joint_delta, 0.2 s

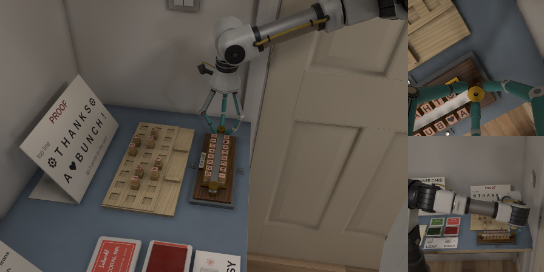R joints 55 72 -83 103 73 -68 162, 467 -468 56, -1 -1 -100, -61 -79 1, 27, tips 0 -20 199, 17 9 198, -18 10 199. Torso joints 488. Base. Camera 138 265 691, 36 -68 -64, -86 -50 5

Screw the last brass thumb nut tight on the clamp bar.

R504502500502502497442502t500500500i500500500m500500500 B500500500
